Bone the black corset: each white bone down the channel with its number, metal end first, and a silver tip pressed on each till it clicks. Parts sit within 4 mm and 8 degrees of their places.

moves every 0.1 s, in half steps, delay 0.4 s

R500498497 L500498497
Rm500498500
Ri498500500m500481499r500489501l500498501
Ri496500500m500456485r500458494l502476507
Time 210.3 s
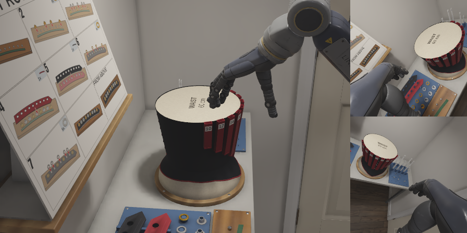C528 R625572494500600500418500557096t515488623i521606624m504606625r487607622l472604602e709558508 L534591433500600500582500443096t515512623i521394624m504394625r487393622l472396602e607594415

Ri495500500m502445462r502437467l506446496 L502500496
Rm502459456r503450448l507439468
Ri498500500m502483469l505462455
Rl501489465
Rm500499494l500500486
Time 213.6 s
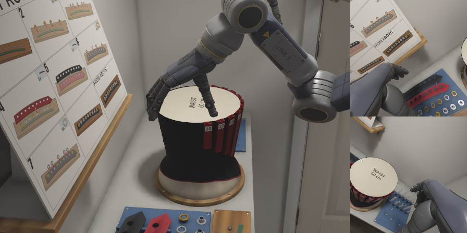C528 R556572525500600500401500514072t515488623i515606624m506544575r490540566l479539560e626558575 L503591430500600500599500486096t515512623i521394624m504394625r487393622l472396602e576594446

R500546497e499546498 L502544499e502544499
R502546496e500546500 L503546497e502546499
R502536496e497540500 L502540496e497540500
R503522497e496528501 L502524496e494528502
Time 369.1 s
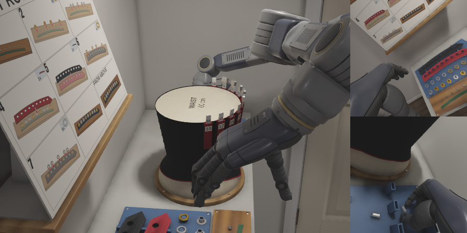C528 R510675555502600496428499431007t515531625i516563626m507543574r490540566l478539560e595601557 L523590363500600500599500486096t515512623i521394624m504394625r487393622l472396602e549554429

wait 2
Rt500506500i500494500
hold
Ri501493500
Rt500505500i501493500
Rt500505500i501493499
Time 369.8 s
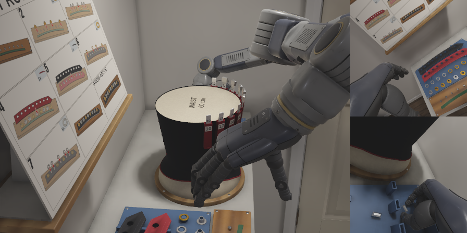C528 R510676555502600496428499431007t515531625i516563626m507543574r490540566l478539560e595602557 L523590363500600500599500486096t515512623i521394624m504394625r487393622l472396602e549554429

Rt500503499i500495498
Rt501508497i501492497m500500498r500500498l501500498
Rt502511496i502490496m500500497r500500497
Rm500500497l501501497
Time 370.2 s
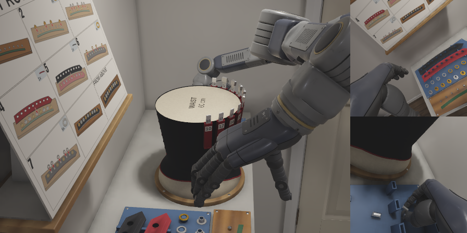C528 R510676555502600496428499431000t515536625i516556626m507543574r490540566l478539560e595602557 L523590363500600500599500486096t515512623i521394624m504394625r487393622l472396602e549554429

Rt502512496i502489496m500500497r500500497
R503488497t501511496m500500497r500500497l501500497
R503470497m500500497r500500497l500500498
R503442497500498503500e513476523
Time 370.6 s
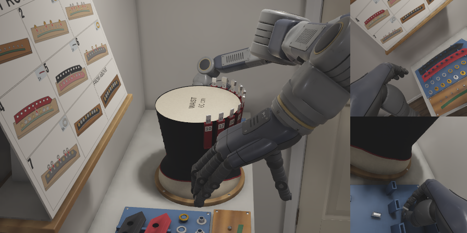C528 R510676555502600496428499431000t515537625i516554626m507543572r490540564l479539558e595602557 L523590363500600500599500486096t515512623i521394624m504394625r487393622l472396602e549554429

R505410496498494504500t502511497m500500497r500500497l500500498e521464529
R508390494497492505500e523458531
R510382487494492505500m500500497l500501498e520458528
R516382479494490505500m500500497r499501498l500501498e522458526
